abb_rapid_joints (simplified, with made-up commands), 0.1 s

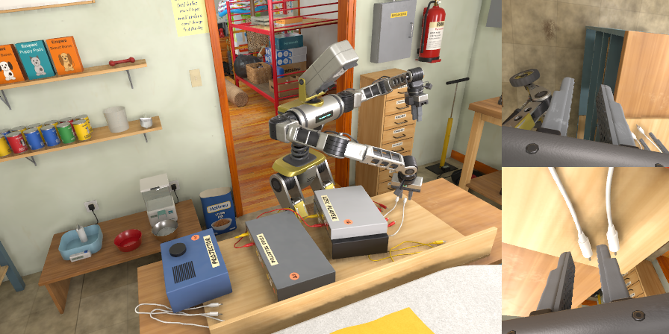R joints 90 -1 -117 55 -50 59 109, 496 77 50, -15 36 -92, -92 -38 0, 24. L joints 90 88 -63 119 -84 107 -86, 340 402 273, 16 5 -99, 88 -45 12, 25. Torso joints 397. Base. Camera 1094 -1131 897, -72 51 -47, 61 78 -10
T_ROB_R: MoveAbsJ [90.4,-0.8,-117.2,54.9,-49.6,58.6,109.2], v10, fine, tool0;
T_ROB_R: g_MoveTo 24.2;
T_ROB_L: MoveAbsJ [89.6,88.3,-62.7,118.8,-84.2,107.2,-86.3], v10, fine, tool0;
T_ROB_L: g_MoveTo 24.7;
Set_torso [396.9];
Set_base [0.0,0.0,0.0];

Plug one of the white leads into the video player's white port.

T_ROB_R: MoveAbsJ [87.4,-2.7,-117.6,52.1,-50.3,57.5,107.9], v200, fine, tool0;
